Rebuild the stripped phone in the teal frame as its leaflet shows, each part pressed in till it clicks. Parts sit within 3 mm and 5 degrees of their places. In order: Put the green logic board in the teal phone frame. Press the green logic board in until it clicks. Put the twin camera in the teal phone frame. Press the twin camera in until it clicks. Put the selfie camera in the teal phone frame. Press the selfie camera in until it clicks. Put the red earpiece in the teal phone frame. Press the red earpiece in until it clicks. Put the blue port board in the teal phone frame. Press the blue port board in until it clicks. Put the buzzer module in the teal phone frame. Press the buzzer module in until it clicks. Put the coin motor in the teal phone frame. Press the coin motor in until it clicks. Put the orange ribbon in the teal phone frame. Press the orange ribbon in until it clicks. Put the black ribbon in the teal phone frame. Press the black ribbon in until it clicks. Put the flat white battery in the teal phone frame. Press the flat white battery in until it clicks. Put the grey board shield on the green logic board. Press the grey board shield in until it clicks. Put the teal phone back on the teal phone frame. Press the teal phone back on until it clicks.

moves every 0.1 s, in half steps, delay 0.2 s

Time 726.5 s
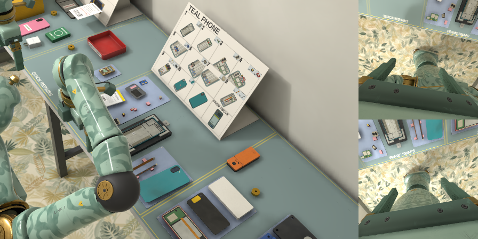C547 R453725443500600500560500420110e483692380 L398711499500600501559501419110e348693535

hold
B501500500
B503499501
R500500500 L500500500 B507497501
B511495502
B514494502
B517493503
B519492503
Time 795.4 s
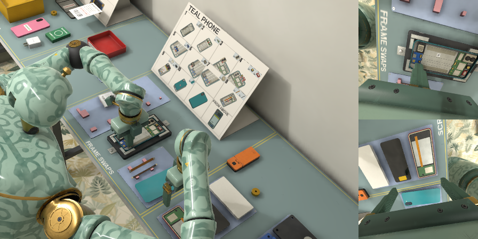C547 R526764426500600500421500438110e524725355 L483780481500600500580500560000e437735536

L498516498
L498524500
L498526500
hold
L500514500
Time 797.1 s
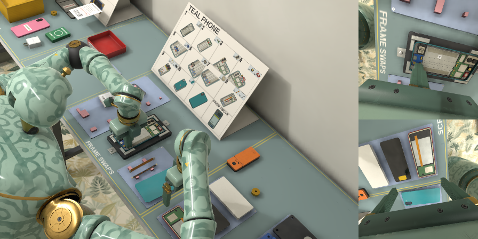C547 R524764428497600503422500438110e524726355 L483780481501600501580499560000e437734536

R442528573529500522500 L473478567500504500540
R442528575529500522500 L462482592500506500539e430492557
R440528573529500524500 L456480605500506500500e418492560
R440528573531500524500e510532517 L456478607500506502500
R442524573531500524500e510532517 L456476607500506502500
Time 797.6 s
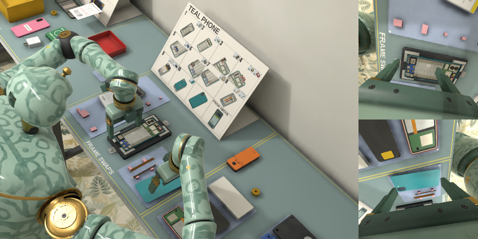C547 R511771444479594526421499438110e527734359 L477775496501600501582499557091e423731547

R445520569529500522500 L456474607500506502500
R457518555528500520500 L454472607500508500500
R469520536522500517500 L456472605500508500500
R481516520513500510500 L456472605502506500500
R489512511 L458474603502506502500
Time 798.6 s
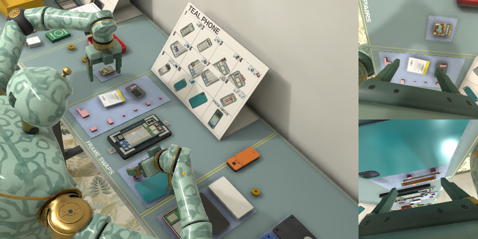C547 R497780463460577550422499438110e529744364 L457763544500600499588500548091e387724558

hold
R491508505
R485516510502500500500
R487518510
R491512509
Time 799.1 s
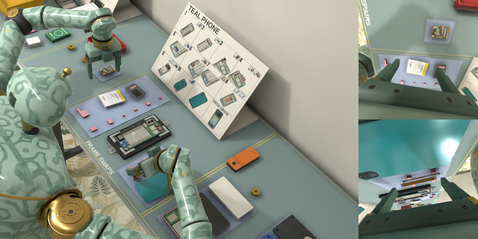C547 R496781463460577550422499438110e530744364 L457763545500600500588500548091e387724558

R493508505
R496506503
R498502502
hold
hold
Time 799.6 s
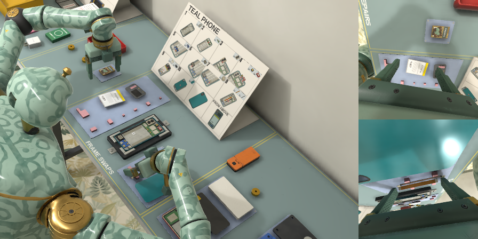C547 R494783465460576551421500438110e530746366 L457763545500600500588500548091e387724558

R498502500500500500485
hold
hold
hold
R498500500498500500500
R498496500493500495500
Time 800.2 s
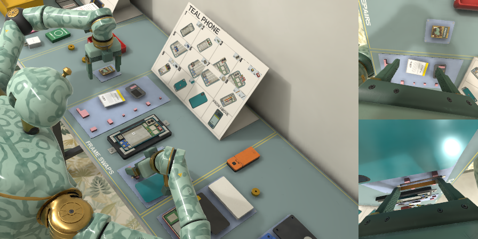C547 R494783465460576551421500438097e530746366 L457763545500600500588500548091e387724558

R498490500485498490500
R498488502478500485500
R496490501473500478500
R496492501469500476500
R496494501467500474500
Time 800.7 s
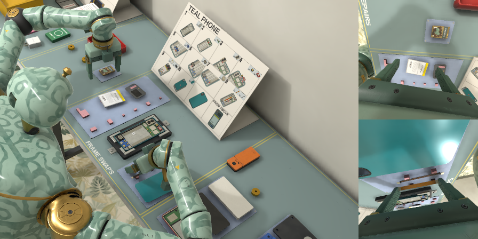C547 R494782465467585542421499438097e532740375 L457763545500600500588500548091e387724558

R494498501469500474500
R492500501469500476500e492444576
R492500501469500476500
R492500501467500474500
R492502501467500474500
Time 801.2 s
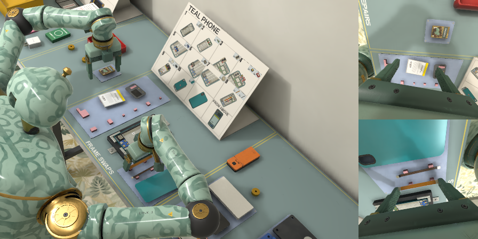C547 R492782466487598515421500438097e531726394 L457763545500600500588500548091e387724558

R494504501469500476500
R498504500469500476500
R500504500471500476500
R498506500473500476500
R498506500474500481509
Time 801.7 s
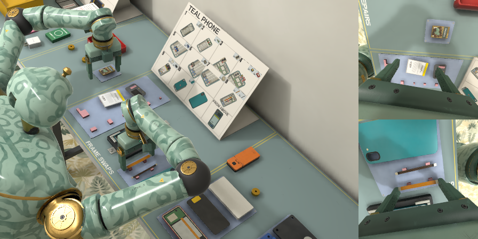C547 R491783466508599490421500438097e525717411 L457763545500600500588500548091e387724558

R498502500483500488500
hold
hold
hold
hold
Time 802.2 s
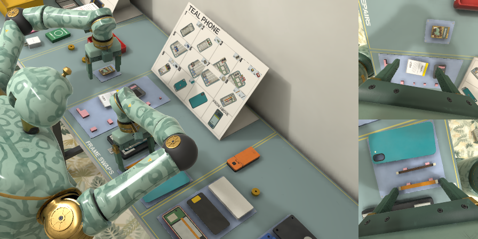C547 R491784466521594472421500438106e518712423 L457763545500600500588500548091e387724558

R498480498
R498464498500498500500
R500466498499490504500
R500480498499480508460
R500486500500472512460
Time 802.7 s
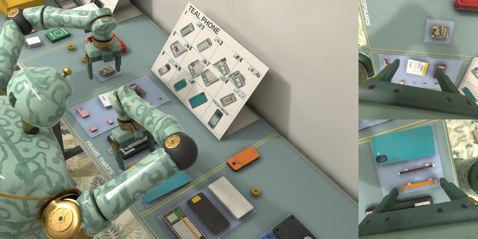C547 R491779466521594473422500437106e517709421 L457763545500600500588500548091e387724558

R498488500500468514460
R500490498500464514460
R500494498500464514460
R500494498500464512487
R500496498500464512500
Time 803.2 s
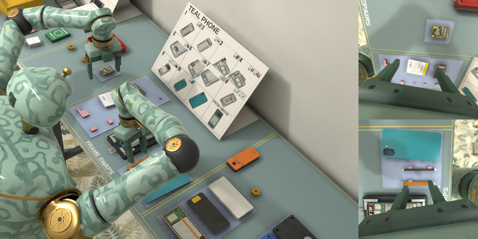C547 R491776466517596478443492418024e518708416 L457763545500600500588500548091e387724558

R500496498500464512500
R498496498502464512500
R500496498502462512500
R500498498503462510500
R500500498503462510500
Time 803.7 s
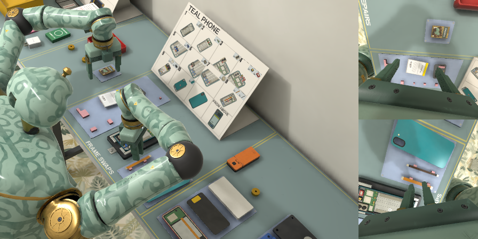C547 R492776466513598483470488405020e520708413 L457763545500600500588500548091e387724558

R500500498503464510500
R500500498503464510500
R498500498503464508500
R498502500505462509500
R500504498505462509500
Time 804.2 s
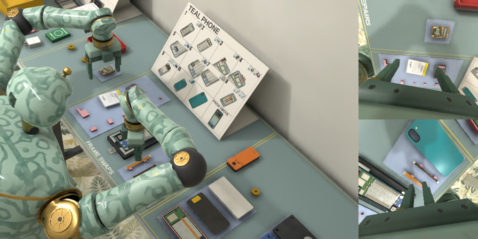C547 R492776465508599490508489401020e523710408 L457763545500600500588500548091e387724558

R500504498505462509500
R500504498505462507500
R500506498505462505500
R500510498505464505500
R500512500505468505500
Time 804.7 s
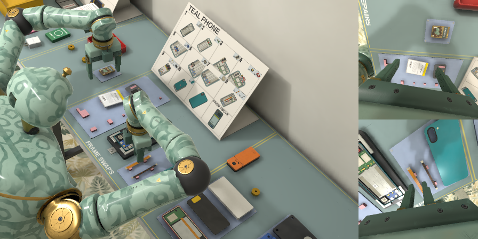C547 R492777465503600496542495409020e525712404 L457763545500600500588500548091e387724558

R500514500503474504500
R498514500502486502500
R498512498
hold
hold
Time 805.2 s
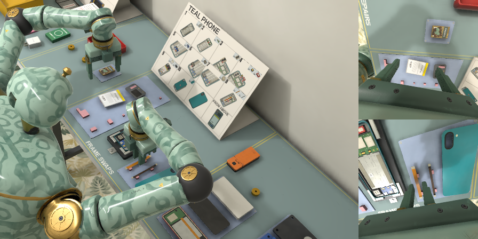C547 R492780465500600500561500421020e526715402 L457763545500600500588500548091e387724558

R500500500
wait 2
R498502502
R498506504500500502500
R498512504
R498514500
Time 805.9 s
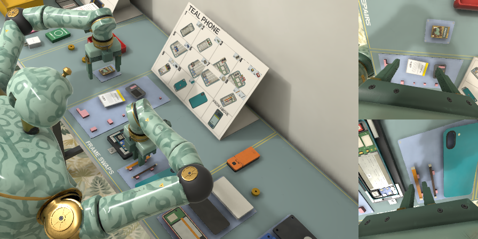C547 R492782466500600500561500421020e526716403 L457763545500600500588500548091e387724558

hold
R500502498
hold
R500500500502500500488
hold
hold
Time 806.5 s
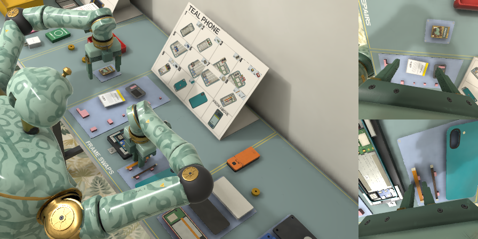C547 R492784466499600500561500421020e527717403 L457763545500600500588500548091e387724558

hold
R498492500
R498482498
R497470506
R497462522
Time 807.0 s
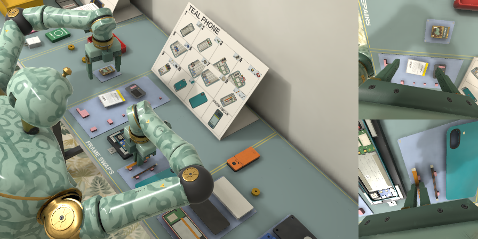C547 R492783466499600500561501421009e527717403 L457763545500600500588500548091e387724558

R492464545500498500500
R489472571
R487486587
R488500593500498500500
R489512581
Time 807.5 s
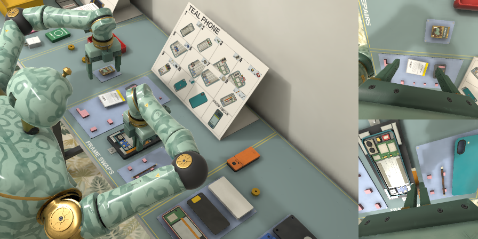C547 R490775480499600500561501421009e522712414 L457763545500600500588500548091e387724558

R490520559
R494522533502500498500
R498518512
R500512502
hold
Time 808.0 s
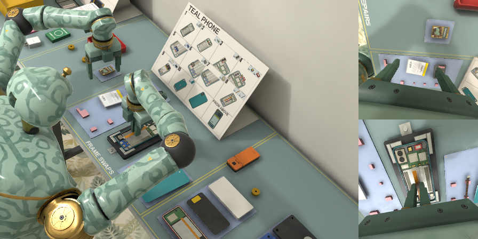C547 R488780493499600500562500422009e517715426 L457763545500600500588500548091e387724558

hold
hold
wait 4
R502500500502500500500
R504504501
R504508501502498500500
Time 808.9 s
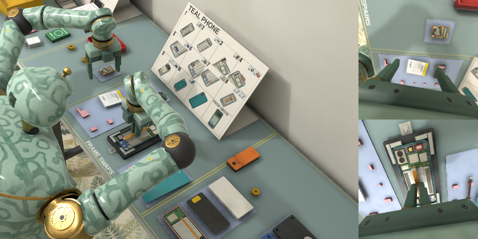C547 R488780493499600500562501422009e517716426 L457763545500600500588500548091e387724558

R502508498502498500504
R500504498
hold
R498500500
hold
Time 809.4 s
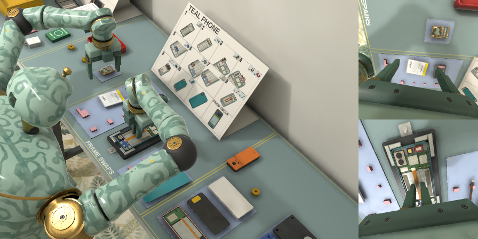C547 R489782493499600502563502422013e518717426 L457763545500600500588500548091e387724558

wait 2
R498490498
R498484498500500500487
R500486500
R500494500
hold
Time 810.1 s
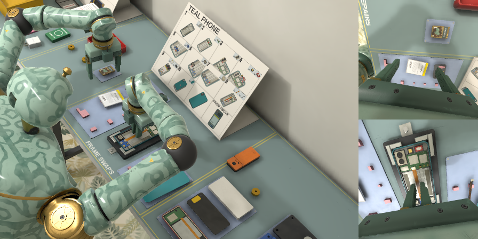C547 R489780493499600502563502422000e518716425 L457763545500600500588500548091e387724558

R498500498
R498510498498500500500
R498520498494500499500
R498524500
R498522500
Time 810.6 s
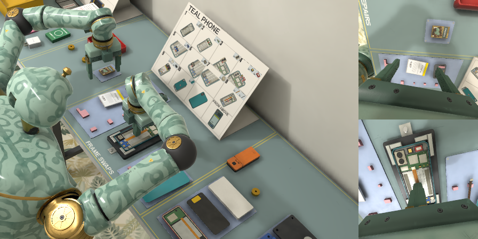C547 R489782493499600500563501422000e517717426 L457763545500600500588500548091e387724558

R498524500
hold
R498512500
R498502500
R498500500
